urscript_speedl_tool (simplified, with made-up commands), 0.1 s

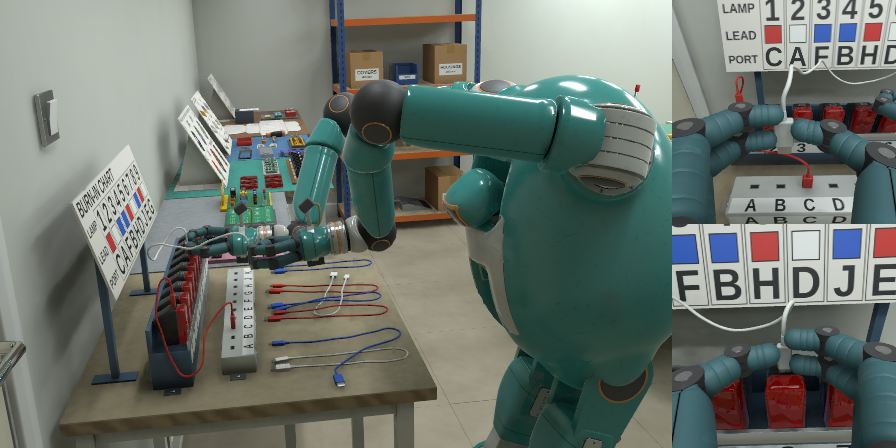R -324 432 1341, -99 -2 -11, -11 -2 99, 4, tips 0 -12 129, 12 8 130, -12 11 131. L -172 398 1165, -99 10 -12, -12 7 99, 7, tips 0 14 130, 12 -8 131, -12 -13 132. Base. Camera 587, -1 29 96, 100 4 0

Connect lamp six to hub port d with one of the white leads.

right: speedl(in_tool([-0.013, -0.003, 0.003, 0.22, 0.12, 0.01]), a=5)
right: rq_move(254)
right: set_thumb([0.000, 0.000, 0.000])
right: set_index([0.000, 0.000, 0.000])
right: set_middle([0.000, 0.000, 0.000])
left: speedl(in_tool([0.000, 0.000, 0.000, 0.00, 0.00, 0.00]), a=5)
left: rq_move(255)
left: set_thumb([0.000, 0.000, 0.000])
left: set_index([0.000, 0.000, 0.000])
left: set_middle([0.000, 0.000, 0.000])
set_base([0.000, 0.000, 0.00])
